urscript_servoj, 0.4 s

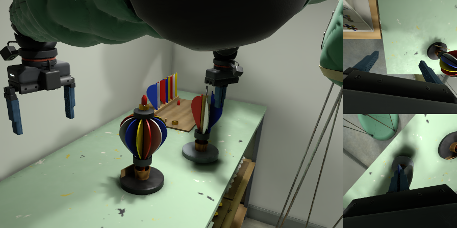R joints 96 12 -127 126 72 -58 -45, 455 65 226, 0 0 -100, 30 95 -1, 3. L joints -4 80 -8 111 76 -82 22, 579 624 291, 0 0 -100, 0 -100 0, 110. Torso joints 930. Base. Camera 14 948 547, 55 -76 -35, -80 -60 6
servoj([1.6749, 0.2128, -2.2190, 2.1973, 1.2559, -1.0114, -0.7900]) # right
rq_move(248) # right
servoj([-0.0650, 1.4049, -0.1481, 1.9427, 1.3349, -1.4327, 0.3915]) # left
rq_move(0) # left
set_torso([0.930])
set_base([0.000, 0.000, 0.0000])

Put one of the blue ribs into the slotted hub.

servoj([1.6755, 0.2205, -2.2223, 2.1829, 1.2628, -1.0052, -0.8127]) # right
rq_move(254) # right
set_base([0.000, 0.000, -0.0003])
